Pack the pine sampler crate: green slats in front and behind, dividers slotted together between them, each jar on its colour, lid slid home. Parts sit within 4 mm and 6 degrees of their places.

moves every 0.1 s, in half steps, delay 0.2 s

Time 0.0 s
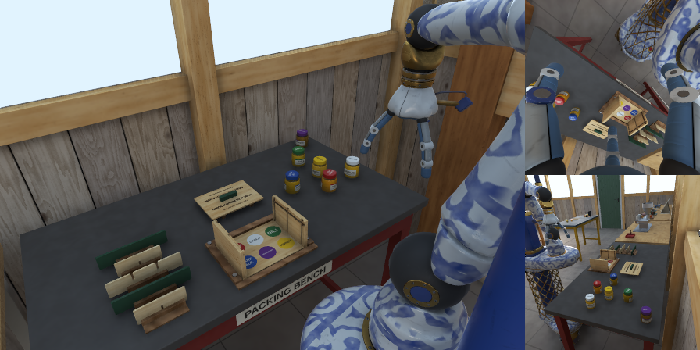C531 R574589418499600500424500435142t500418647i571541647m429541647e584520338

hold
B503499497
B512498490
B524496481
B534494474
B539492470
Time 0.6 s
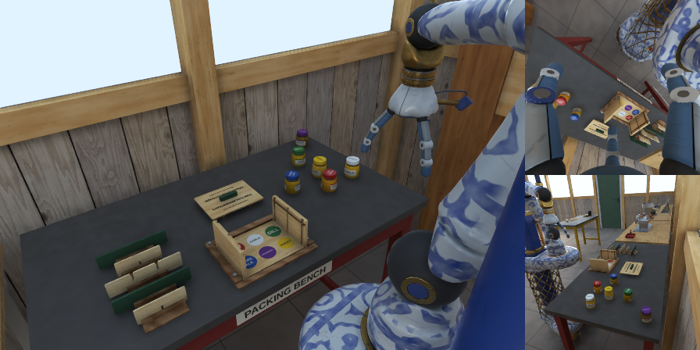C531 R574589420499600500422500437142t500418647i571541647m429541647e584520339

B539491469
B535492472
B528495478
B517497487
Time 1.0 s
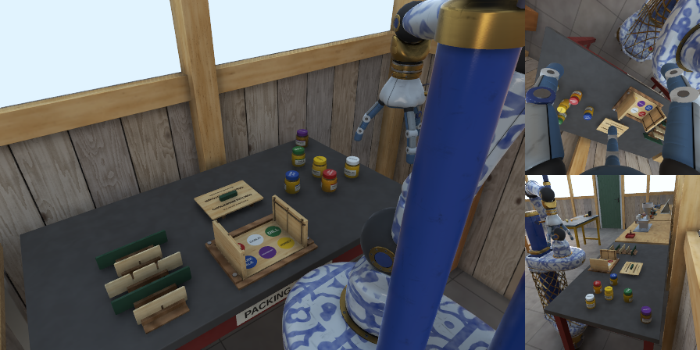C531 R573589434500600500417500444142t500418647i571541647m429541647e577520351

hold
hold
hold
hold
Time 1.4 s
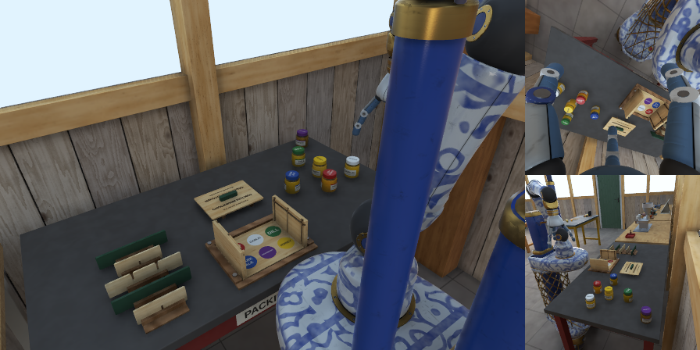C531 R574589439500600500416500446142t500418647i571541647m429541647e573520358

hold
hold
hold
hold
hold
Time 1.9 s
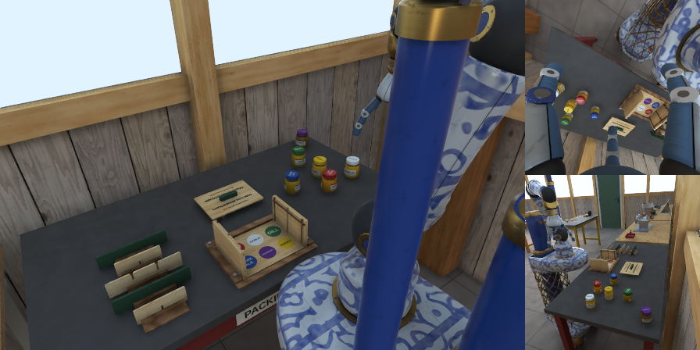C531 R574589439500600500416500446142t500418647i571541647m429541647e574520358

R480506493500506500500t500503500i498499500m502499500
R457510485500514500500t500508500i493496500m507496500
R439516478500520500500t500512500i490494500m510494500
R431518477500522500500t500511500i491495500m509495500
R427518475500522500500t500508500i491495500m509495500
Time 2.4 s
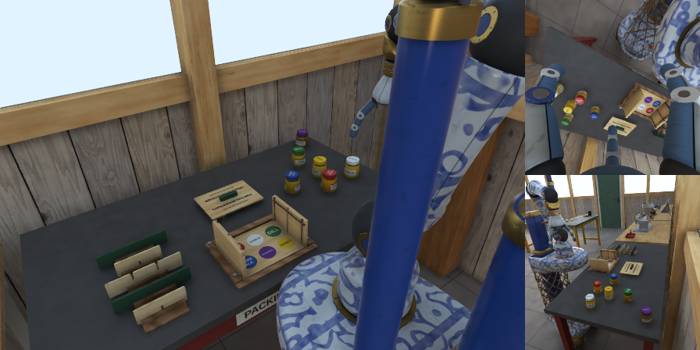C531 R570591438500600500413500450141t500422647i568539647m432539647e573520357

R425518475500522502500t500506500i491495500m509495500
R427520475500522502500t500505500i491495500m509495500
R425520475500524502500t500505500i491495500m509495500
R425518475500524502500t500506500i491495500m509495500
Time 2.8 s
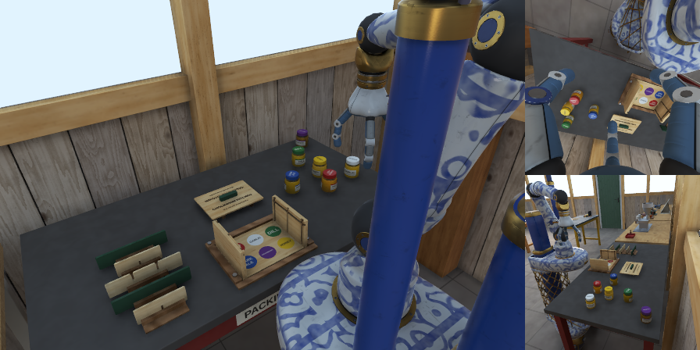C531 R555594433500600501406501465115t500434647i556533647m444533647e572520354

R425518475500524502500t500507500i491495500m509495500
R427520475498522502500t500508500i490494500m510494500
R425520475498522502500t500508500i490494500m510494500
R427518475500522502500t500508500i490494500m510494500
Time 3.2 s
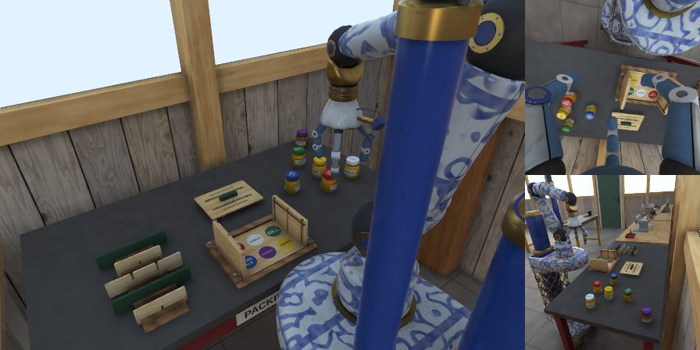C531 R539598428501600501402501482094t500441647i546527647m454527647e570520354

R427518475500522502500t500508500i489494500m511494500
R425518475500524502500t500509500i489494500m511494500
R425520477500524502500t500512500i489493500m511493500
R425520475500522502500t500512499i489493499m511494499
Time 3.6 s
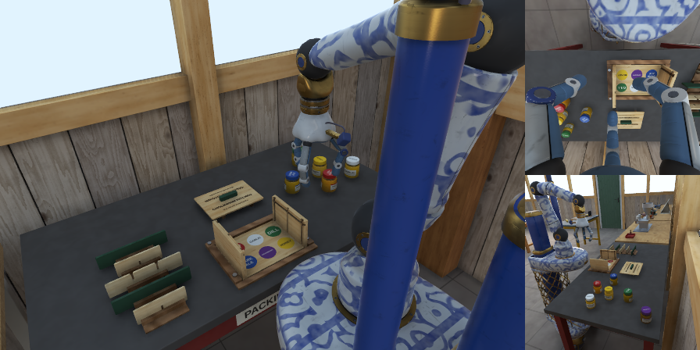C531 R524603422501600500400501498070t500451647i534520647m466520647e566518357

R427518475500522502500t500513499i495497499m505497499
R425518475500524502500t500513500i495497500m505497500
R425518475500524502500t500512500
R425518475500522502500t500502499i494497498m505497498
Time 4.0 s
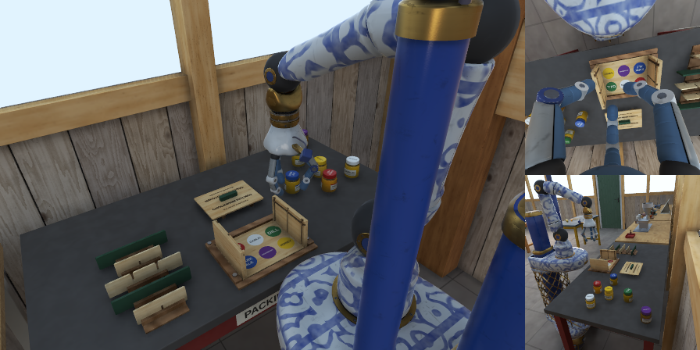C531 R508607417501600501401501515042t500465646i522513647m478513647e560517361

R427518477500522502500t500508497i486492494m514492494
R427518477500522502500t500501500i499499500m501499500
R425520475500522502500t500507499i495497498m505497498
R425518475500524504500t500510497i493496496m508496496
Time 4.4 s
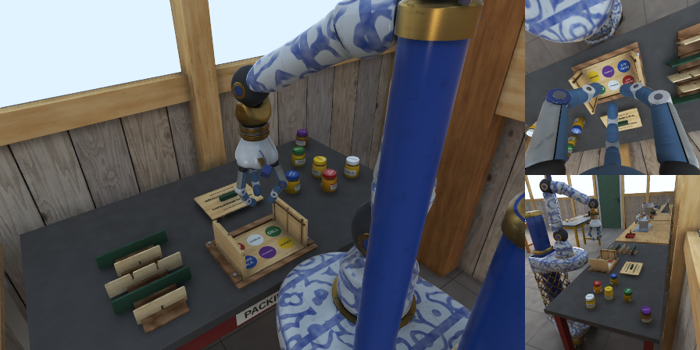C531 R493611412501600501405501531026t500474645i516509645m483510645e552516367

R425518475500524502500t500500501i506503502m495503502
R427518477500522502500t500496502i508505503
R425520477500522502500
R425520475500524502500
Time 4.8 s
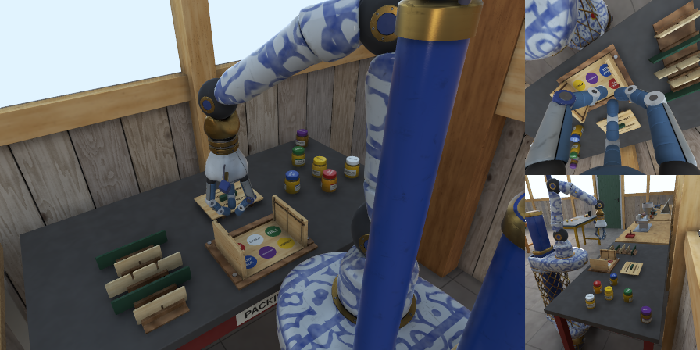C531 R477615407501600501412500547011t500483644i510506642m490506642e542516373

R425518475500524502500
R427518475500522502500
R427518475500522502500
R427520475500524502500
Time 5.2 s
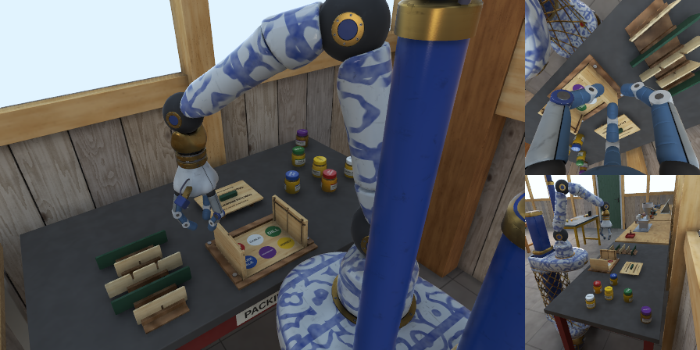C531 R462619402501600501421500561029t500477646i520511646m481511647e530519379

R427520475500524502500
R429524475500522502500
R431530477500520502500
R441544480500518502500
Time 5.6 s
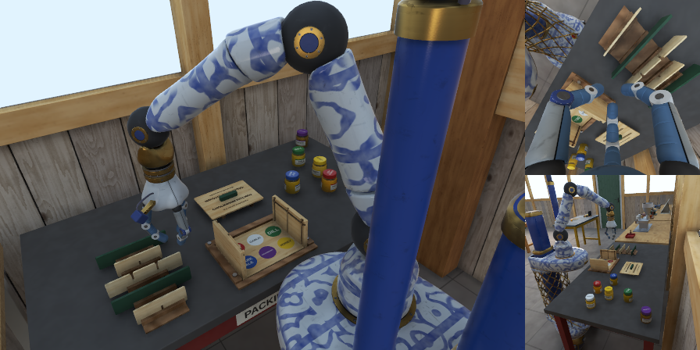C531 R446623397501600500432500574029t500477647i520511646m481511647e517524382

R451556483500516502500
R467566488500512502500
R480572495
R492566499500502502500
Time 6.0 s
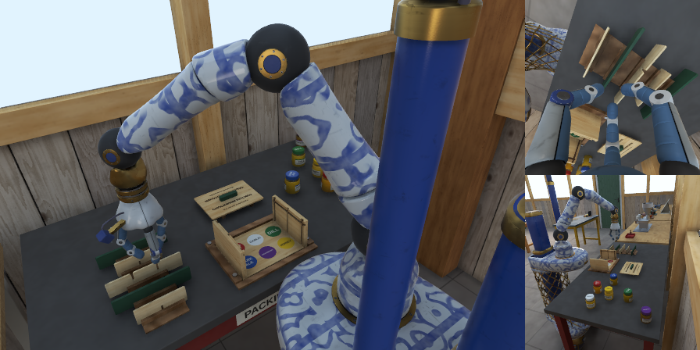C531 R433632393500600500443500582029t500477647i520511646m481511647e504531383

R498552500
R502530498
R502510498500500500500
hold
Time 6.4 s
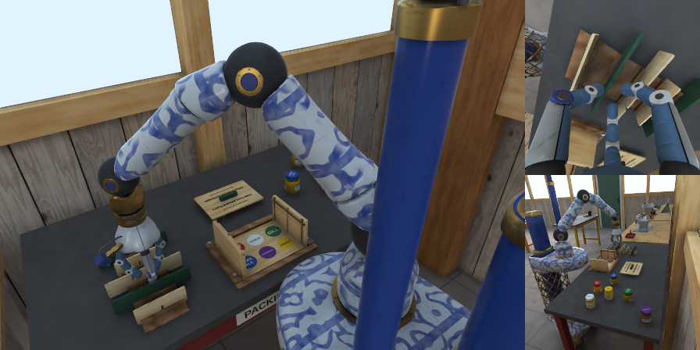C531 R431645392500600500446500584029t500477647i520511646m481511647e497536384

hold
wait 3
R498514498t500501500m501499500
R498528496t500505498i495497498m506496497
R500532498t500502500i499499500m502499500
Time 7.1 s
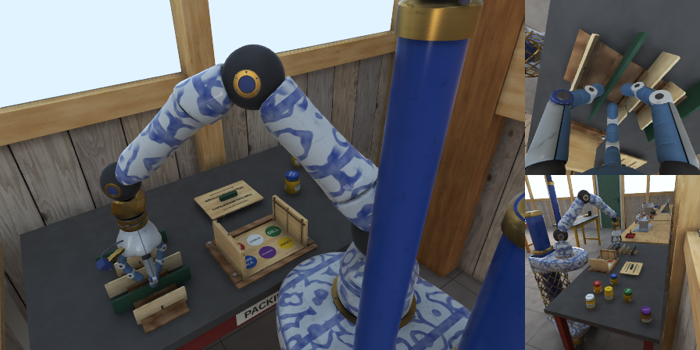C531 R431646392500600500446500584029t500477647i520511646m481511647e496537384

R502526500t500502499i497498499m503498499
R500514500t500506498i492495497m508496497
R500506500t500500501i500500501m501500500
Rt500503499i496498498m505497498
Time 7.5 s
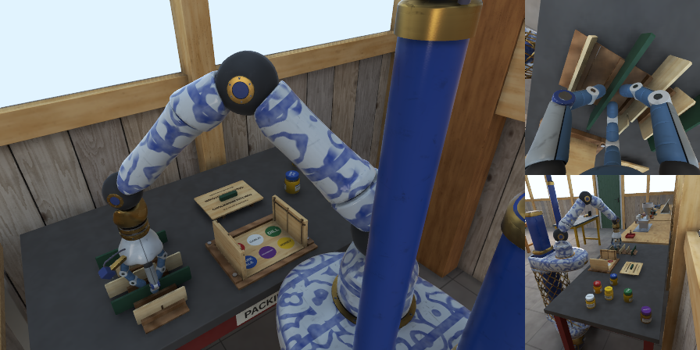C531 R431652392500600500446500584024t500480646i518510646m484509646e494539385

Rt500497502i504502503m495503503
Rt500501501i500500502m499501502
Rt500502501i499500502m501500502
R500500500t500504500i496498500m503498500
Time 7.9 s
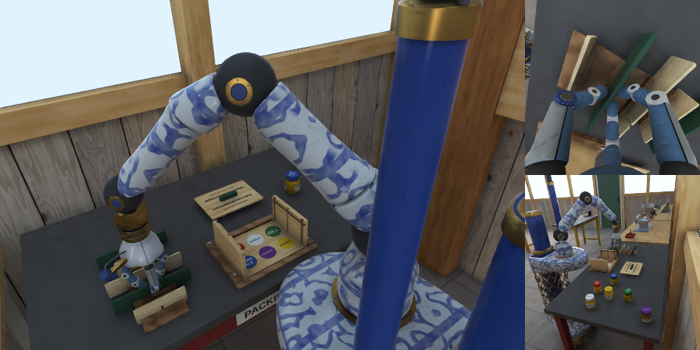C531 R431653392500600500446500584016t500482645i514508645m488507645e493539385

Rt500505500i495497500m504497500
Rt500504500i495497500m504497500
Rt500504500
Rt500504498i495497497m505497497
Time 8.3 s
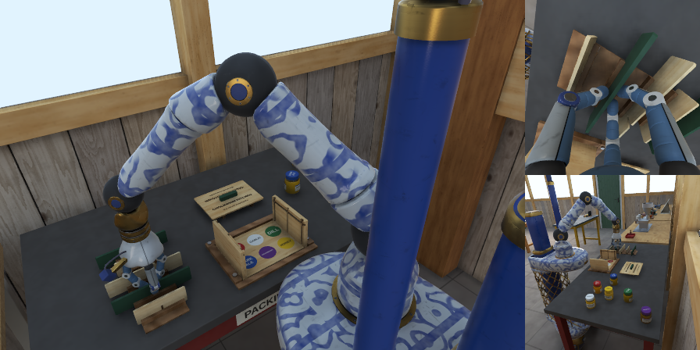C531 R431653392500600500446500584013t500485646i513507647m488507646e493540385

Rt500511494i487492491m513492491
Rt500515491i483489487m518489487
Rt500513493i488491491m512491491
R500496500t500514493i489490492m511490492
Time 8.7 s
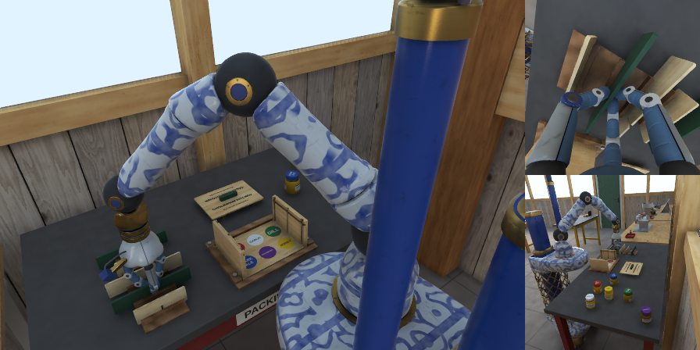C531 R431653392500600500446500584005t500488646i507506645m493506645e493540385

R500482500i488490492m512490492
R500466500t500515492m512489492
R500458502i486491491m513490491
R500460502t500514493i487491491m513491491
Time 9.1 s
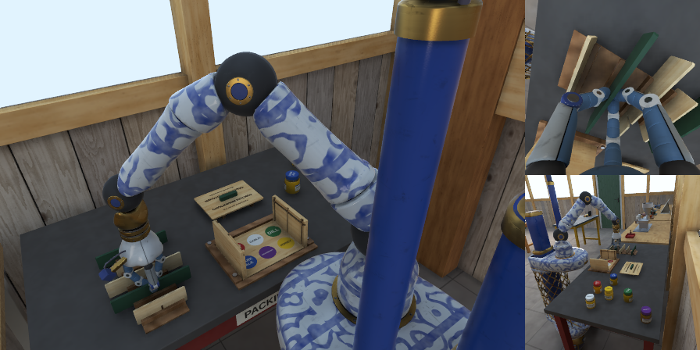C531 R431652391500600500446500584002t500488646i506505644m495505644e494539385

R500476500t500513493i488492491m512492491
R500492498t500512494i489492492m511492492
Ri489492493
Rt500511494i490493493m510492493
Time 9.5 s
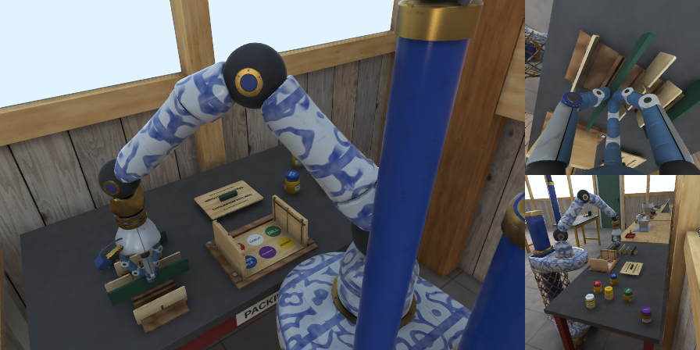C531 R431644392500600500446500584002t500488646i506505644m495505644e497536384

R500496500m510493493
R502476500m509493493
R506454502
R520430507
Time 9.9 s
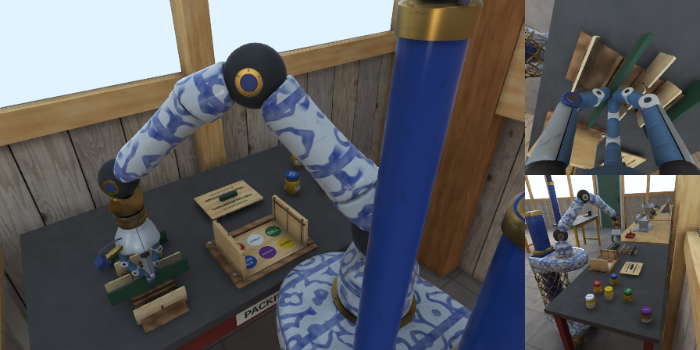C531 R430644392500600500446500584002t500488646i506505644m495505644e497536384

R537418515
R567430524m510492493
R588452534498500498500t500512494i489492493m511492493
R600476539
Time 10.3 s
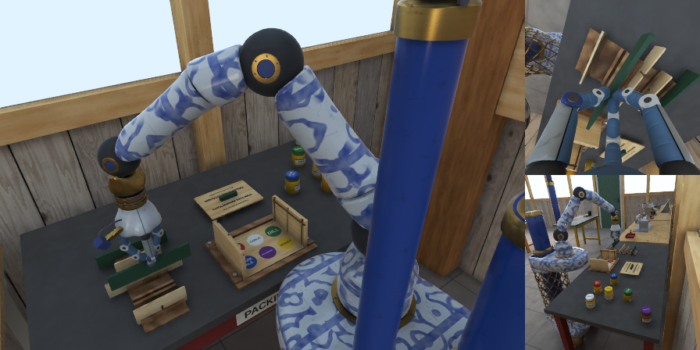C531 R434631393500600500445500584002t500488646i506505644m495505644e505530383

R606492539498502496500
R608500539498502496500
R606500539496500496500t500511494i490493493m510492493
R605500541m510493493
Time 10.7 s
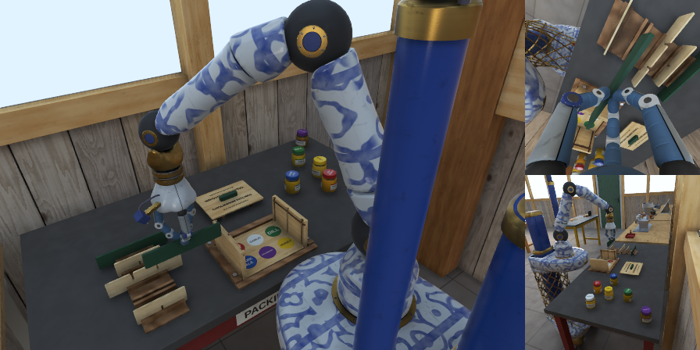C531 R454625400500600499446501584002t500488646i506505645m495505644e522522381

R607500541
R606500539498500496500
R606500539m509493493
R600500539
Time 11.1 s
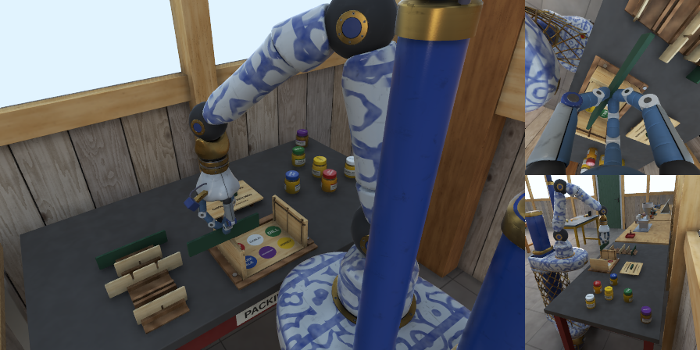C531 R476625408501600497446503584002t500488646i506505644m495505644e535518378

R590502534498500498500
R561510522m510493493
R533518512500500496500m510492493
R512514505t500512494m511492493
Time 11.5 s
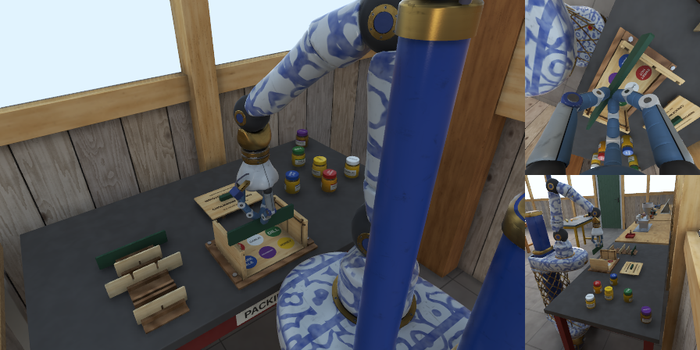C531 R497625415502600496446504584002t500488646i506505644m494505644e545516373

Ri489492493
hold
Ri490492493
Rt500511494m510492493
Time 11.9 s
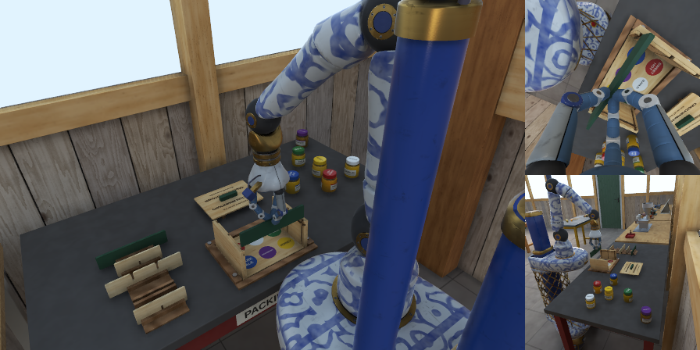C531 R501628417503600496446505584002t500488646i506505644m494505644e545516373

Ri490493493m510493493
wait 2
R500506500500500502500
R500512500498500502500
R500514502498500502500
R500516502
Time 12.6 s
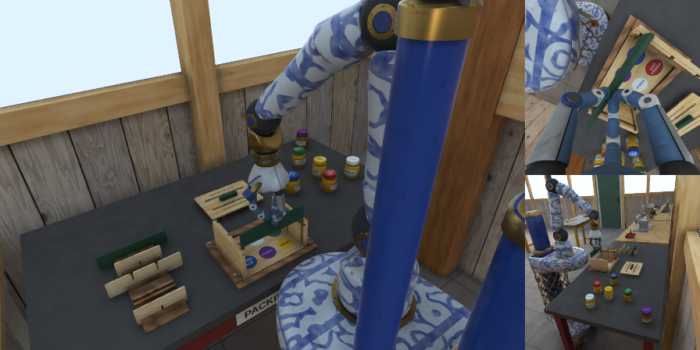C531 R501629416503600496446505584002t500488646i506505645m495505644e545516374

R500524500
R500532500
R500542500
R502548500
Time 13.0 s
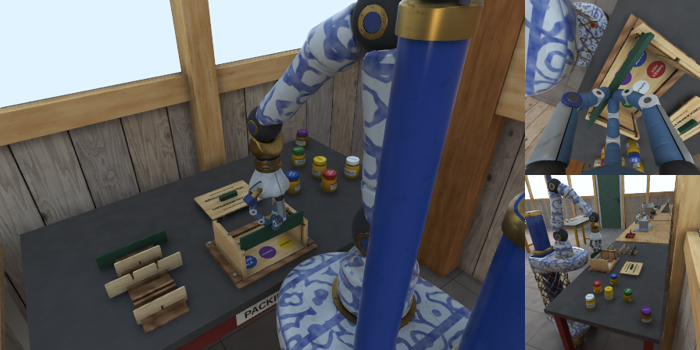C531 R501633417502600495446505584002t500488646i506505645m495505644e543517376

R500548500
R500548498
R500542498
R500536500
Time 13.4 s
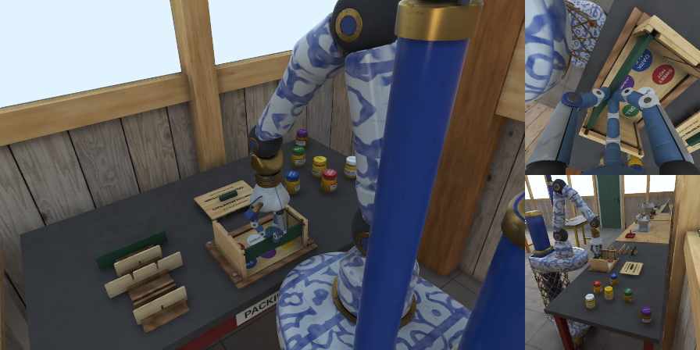C531 R501643417503600495446506584002t500488646i506505644m495505644e537518382

R502526500
R502518500
R500510500
hold
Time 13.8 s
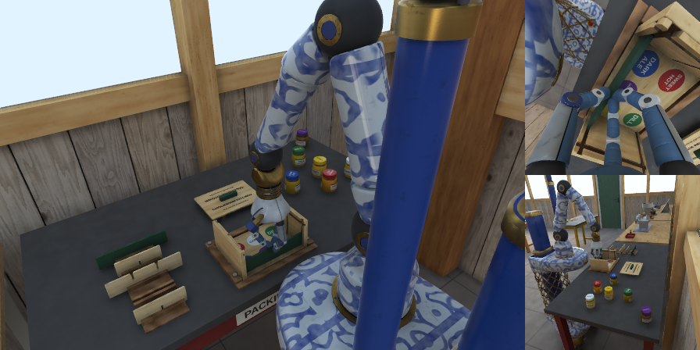C531 R501650417502600495446505584002t500488646i506505644m495505644e531520387

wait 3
R500500500t500506497i495496497m505496497
Rt500501500i499500500m501500500
R500502500t500499500i501500500m499500500
Rt500498500i501501500m499501500
Rt500498499i502501499m498501499
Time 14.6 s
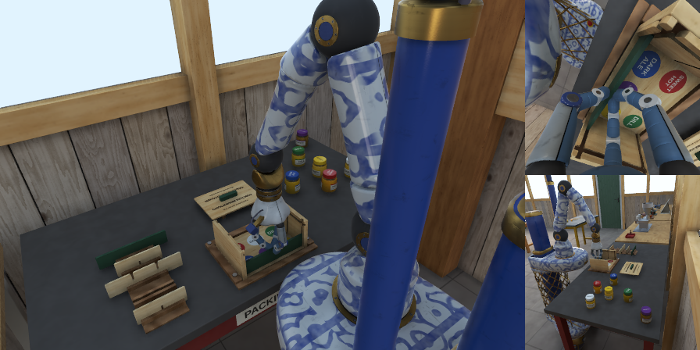C531 R501651417502600495446505584004t500487647i506506645m494506645e530520388

Rt500498499i502501499m498501499
Rt500492500i509504501m491504501
Rt500493501i509504502m490504502
Ri509504502
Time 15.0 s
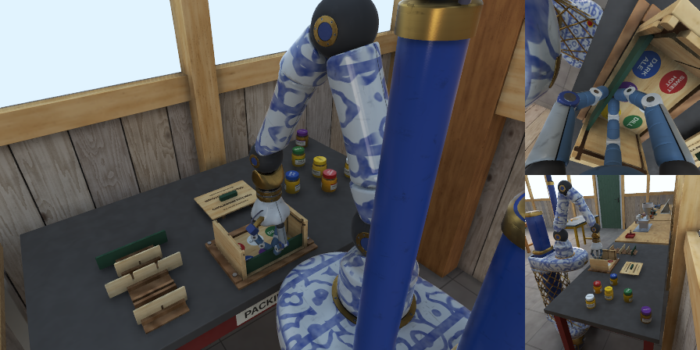C531 R501651417502600495446505584009t500484646i509507644m492507644e530520388

R500496500t500499500i505502501m495502501
R500480502
R500458502
R498432502i501500500m499500500
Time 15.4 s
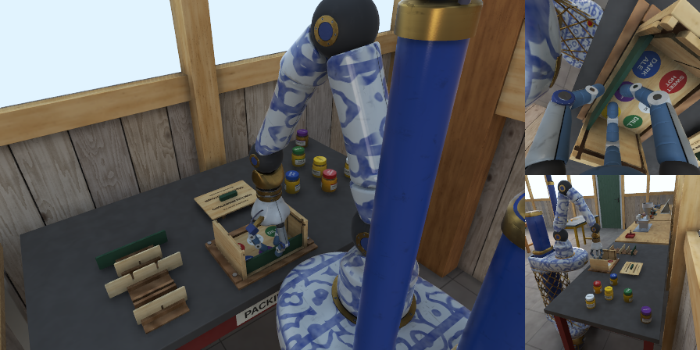C531 R501651417502600495446505584026t500478647i518511646m482511646e530520388

R488418501
R458430505500500500500
R423452507
R401478509500500500500
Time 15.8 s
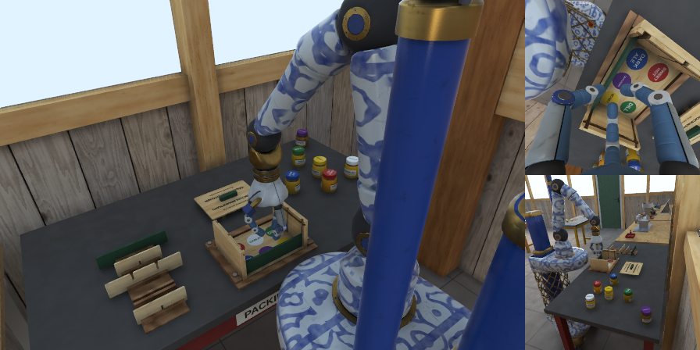C531 R499636417502600496446505584027t500478646i519511646m481511646e538517380

R395494509
R395500509502500502500
R393500511
R393502511502500502500
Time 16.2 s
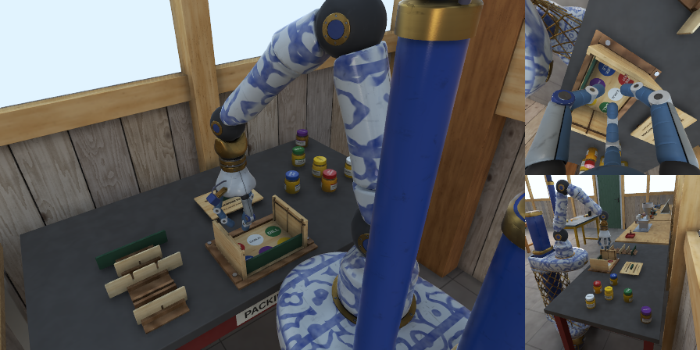C531 R479632419502600496446505584027t500478646i519511646m481511646e531519383

R393502511502500502500
R393502509
R395500509502500504500
R393502511
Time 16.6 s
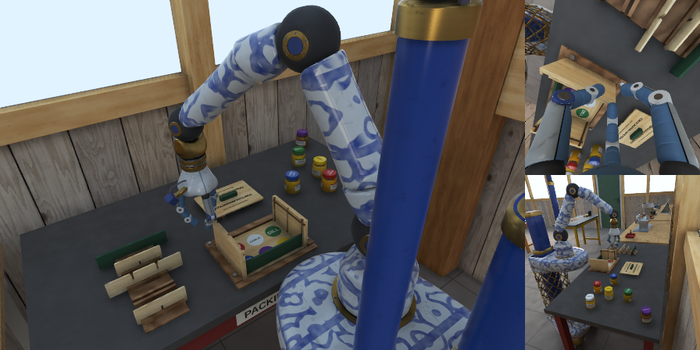C531 R457632422502600497446504584027t500478646i519511647m481511646e518525390

R393502511504500502500
R393502511
R393502511
R395508511502500504500
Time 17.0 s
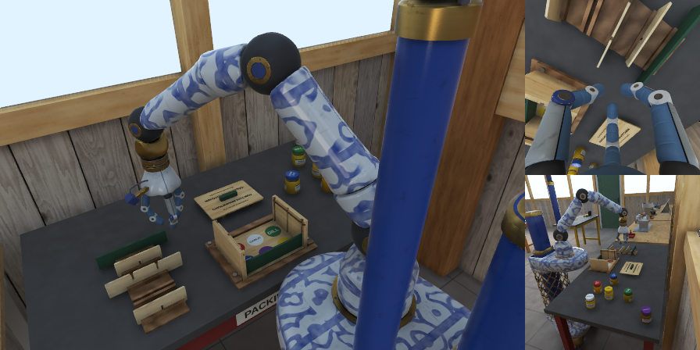C531 R435632424502600499446502584027t500478646i519511647m481511646e503534394

R401518511
R419542509
R443564506502500502500
R470564504
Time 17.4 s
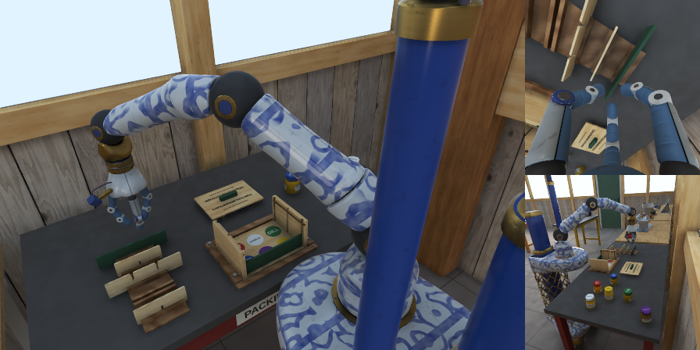C531 R414634426501600499446501584027t500478646i519511647m481511646e489549397

R488550501
R498528502
hold
hold
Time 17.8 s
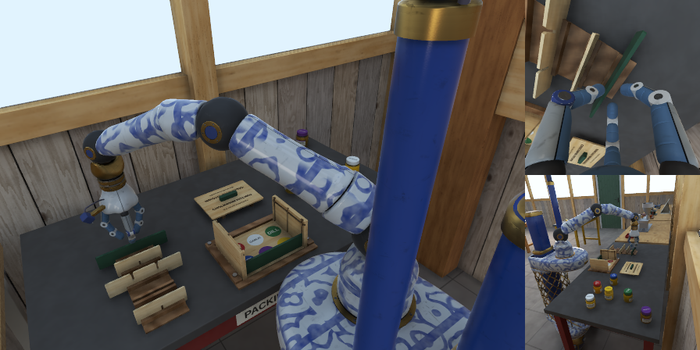C531 R408646427501600500446500584027t500478646i519511647m481511646e481561399

R502500500
hold
hold
hold
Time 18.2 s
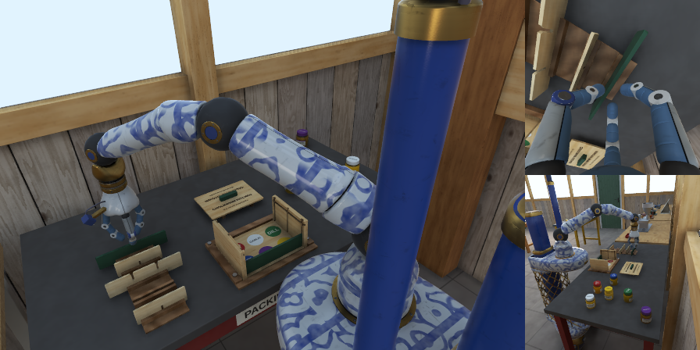C531 R408646427500600500446500584027t500478646i519511647m481511646e481561399

R498514496t500501499i498499499m502499499
R499528492t500505498i494496497m506497497
R500532494t500501500i498499500m501499500
R502528498t500504499i495497498m505497498
R500516500t500507497i491495496m509495496
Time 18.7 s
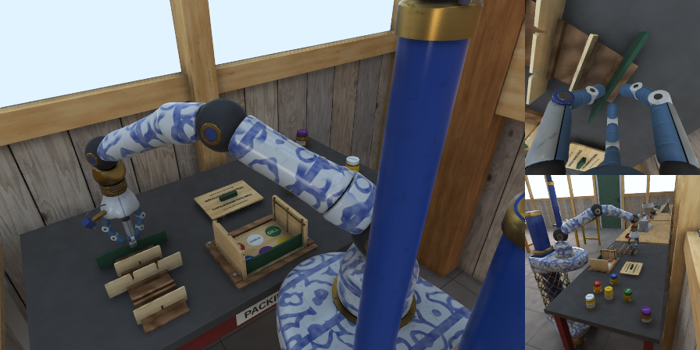C531 R408649426500600500446500584024t500480646i517510646m483510645e481562399

Rt500499501i502501501m498501501
hold
hold
Rm497502502
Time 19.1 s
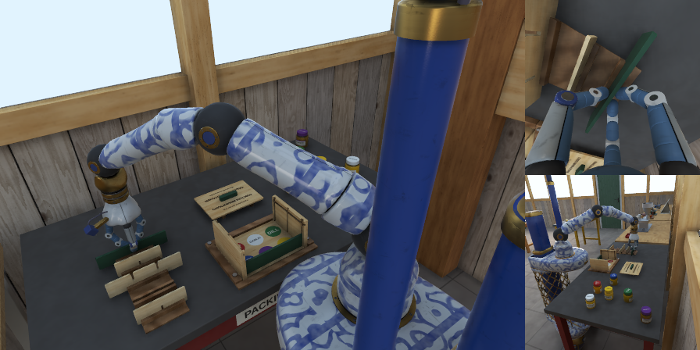C531 R408653426500600500446500584011t500485644i511506643m489506643e480563399

hold
Rt500502500i498499500m501499500
R500500500t500505500i496498500m504497500
R500502500
Rt500505500i496498500m504498500
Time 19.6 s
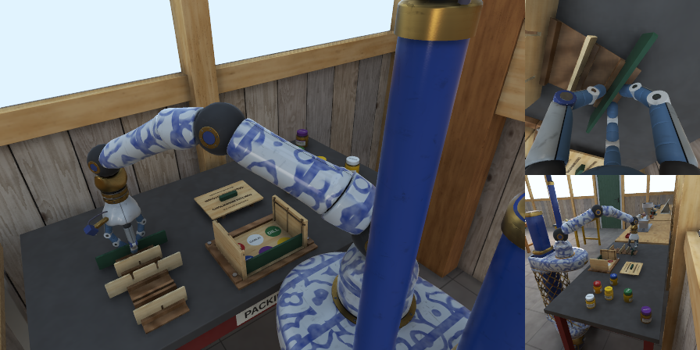C531 R408653426500600500446500584023t500481646i517510646m483510647e480563399

Rt500505500i496498500m505498500
Rt500505500i496498500m505498500
Rt500499500i496498500
Rt500507496i491494495m509494494
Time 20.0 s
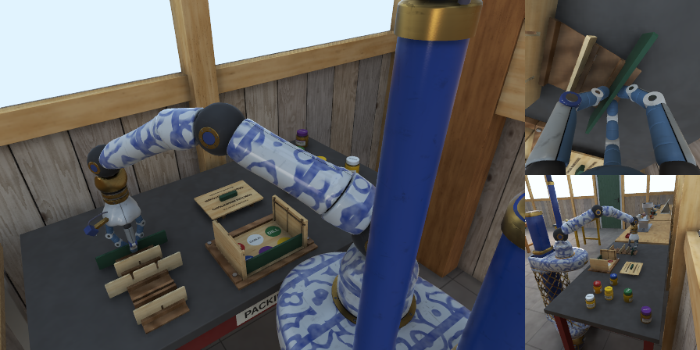C531 R408653426500600500446500584013t500487647i513507646m487507647e480564399

Rt500515492i484489489m516489488
Rt500517491i484489488m516489488
R502496500i488490491m511490492
R500482500t500515492i489490492
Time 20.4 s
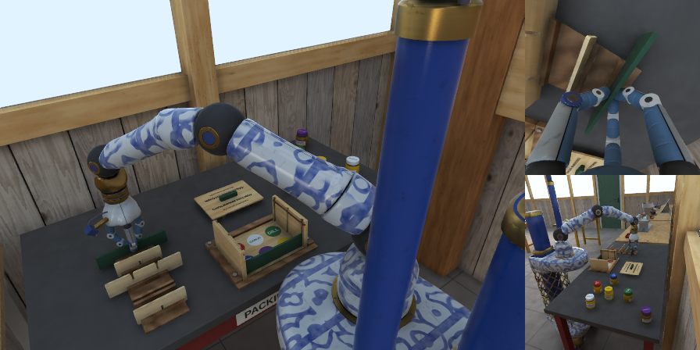C531 R408653426500600500446500584003t500488646i507505645m494505644e480564399

R500464500t500514492i490490492m509490493
R500456500
R500462500i491490493
R500476500m508490494
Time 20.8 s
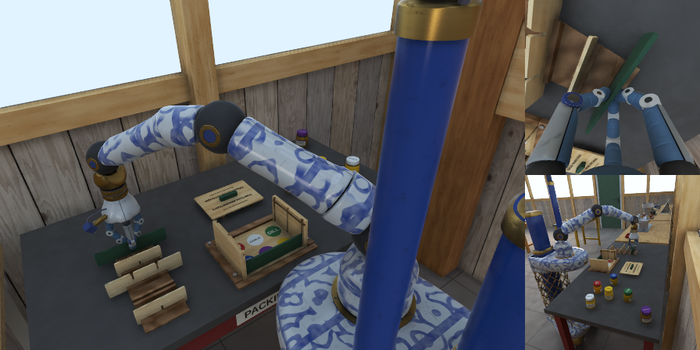C531 R408650426500600500446500584002t500489646i506505644m494505644e480562399

hold
hold
Ri492489493m507489493
R502496500i493489493m507489494
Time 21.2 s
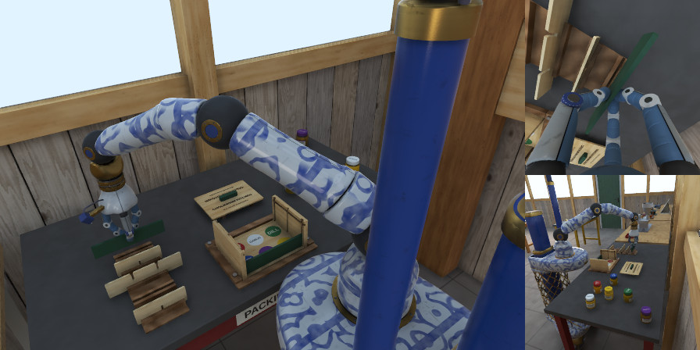C531 R408644426500600500446500584002t500489646i506505644m494505644e481560398

R502478500m506489494
R506454502
R522430505t500515492
R542418509
